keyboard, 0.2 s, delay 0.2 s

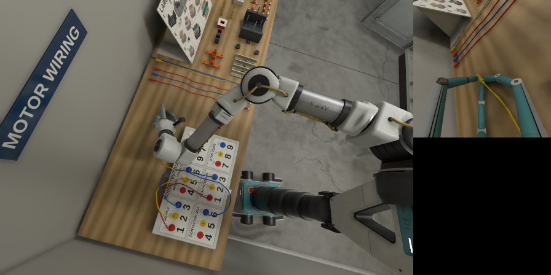R -102 834 337, -13 64 76, 11 77 -63, 15, tips 0 -17 199, 11 5 199, -12 5 198. Base. Camera 847, 11 96 24, 99 -12 0

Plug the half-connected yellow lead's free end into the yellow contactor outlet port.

> x3 index 0 4 1 middle 1 3 0
